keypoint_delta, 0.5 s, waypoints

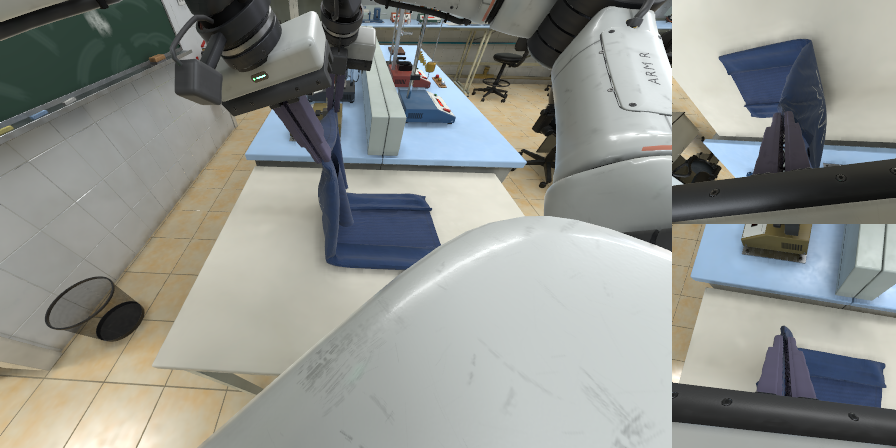R -7 213 585, -8 88 46, 100 10 0, 5. L -24 193 331, 34 88 32, -94 30 16, 3. Base. Head -40 48. Camera 1326, 0 74 67, 100 0 0

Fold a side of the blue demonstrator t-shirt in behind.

R536510495497496507488496508 L530510497517493500508494501 B500500500
